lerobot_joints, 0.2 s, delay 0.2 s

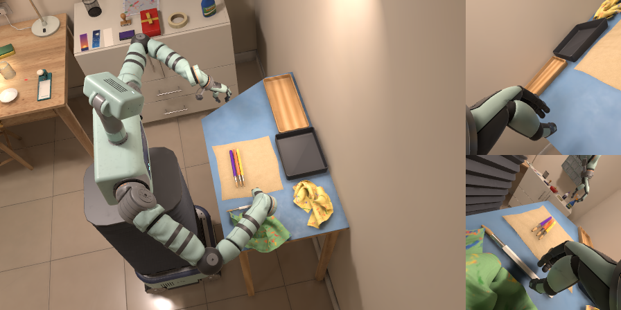R joints 48 53 -51 92 117 -73 -36, 463 -169 32, 0 0 -100, 1 100 0, 24, tips 12 21 105, 18 58 105, 3 57 105. L joints 30 87 -34 132 70 -74 82, 420 310 134, 0 0 -100, -100 1 0, 19, tips 12 -23 104, 17 -55 106, 3 -55 105. Torso joints 283. Base. Camera 356 -901 1616, 3 53 -85, 98 -20 -9
{"right_j1.pos": 48.0, "right_j2.pos": 53.2, "right_j3.pos": -50.8, "right_j4.pos": 91.6, "right_j5.pos": 116.9, "right_j6.pos": -72.7, "right_j7.pos": -35.9, "right_grip.pos": 29, "right_thumb_x.pos": 12.4, "right_thumb_y.pos": 21.3, "right_thumb_z.pos": 104.9, "right_index_x.pos": 17.7, "right_index_y.pos": 57.7, "right_index_z.pos": 105.2, "right_middle_x.pos": 3.3, "right_middle_y.pos": 57.4, "right_middle_z.pos": 105.4, "left_j1.pos": 29.8, "left_j2.pos": 86.6, "left_j3.pos": -33.7, "left_j4.pos": 131.9, "left_j5.pos": 70.2, "left_j6.pos": -73.8, "left_j7.pos": 82.3, "left_grip.pos": 24, "left_thumb_x.pos": 12.5, "left_thumb_y.pos": -23.2, "left_thumb_z.pos": 104.3, "left_index_x.pos": 17.4, "left_index_y.pos": -55.4, "left_index_z.pos": 105.7, "left_middle_x.pos": 3.3, "left_middle_y.pos": -55.1, "left_middle_z.pos": 105.5, "t1.pos": 282.7, "forward.pos": 0.0, "left.pos": 0.0, "turn_left.pos": 0.0}

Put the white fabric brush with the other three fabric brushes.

{"right_j1.pos": 47.1, "right_j2.pos": 52.1, "right_j3.pos": -51.0, "right_j4.pos": 90.2, "right_j5.pos": 116.0, "right_j6.pos": -72.0, "right_j7.pos": -37.4, "right_grip.pos": 30, "right_thumb_x.pos": 12.6, "right_thumb_y.pos": 21.6, "right_thumb_z.pos": 104.9, "right_index_x.pos": 17.7, "right_index_y.pos": 57.8, "right_index_z.pos": 105.2, "right_middle_x.pos": 3.3, "right_middle_y.pos": 58.0, "right_middle_z.pos": 105.4, "left_j1.pos": 29.8, "left_j2.pos": 86.6, "left_j3.pos": -33.7, "left_j4.pos": 131.9, "left_j5.pos": 70.2, "left_j6.pos": -73.8, "left_j7.pos": 82.3, "left_grip.pos": 24, "left_thumb_x.pos": 12.7, "left_thumb_y.pos": -23.1, "left_thumb_z.pos": 104.3, "left_index_x.pos": 17.3, "left_index_y.pos": -55.3, "left_index_z.pos": 105.7, "left_middle_x.pos": 3.3, "left_middle_y.pos": -55.1, "left_middle_z.pos": 105.4, "t1.pos": 282.7, "forward.pos": 0.0, "left.pos": -0.1, "turn_left.pos": 0.0}
